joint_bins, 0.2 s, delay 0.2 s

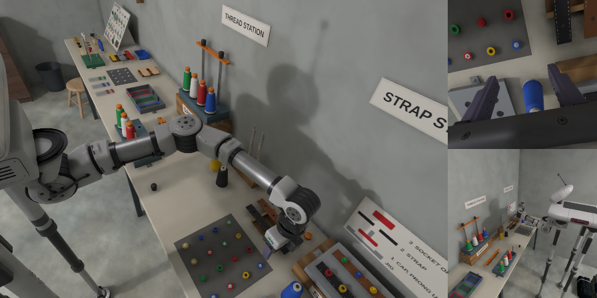R joints 4 99 95 74 80 91 -167, 703 -391 147, -1 5 -100, 100 0 -1, 66. Torso joints 663. Base. Camera 345 -571 830, 45 60 -67, 84 -54 8

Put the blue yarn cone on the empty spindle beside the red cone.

150 123 130 99 130 126 135 153 128 128 128 128
